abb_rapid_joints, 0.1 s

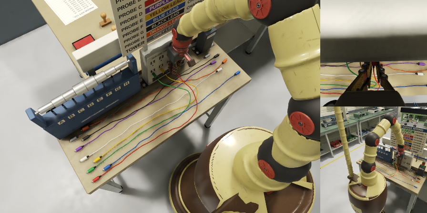R joints 6 15 35 98 1 29 -8, 561 -57 110, 6 0 -100, 1 -100 0, 12. Torso joints 255. Camera 146 345 986, 32 -25 -92, -58 -81 2
MoveAbsJ [6.4,14.7,35.0,97.8,0.9,28.6,-8.1], vmax, fine, tool0;
g_MoveTo 12.1;
Set_torso [255.0];

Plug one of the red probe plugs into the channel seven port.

MoveAbsJ [6.6,14.8,35.1,97.7,0.9,28.6,-8.2], vmax, fine, tool0;
g_MoveTo 0.2;
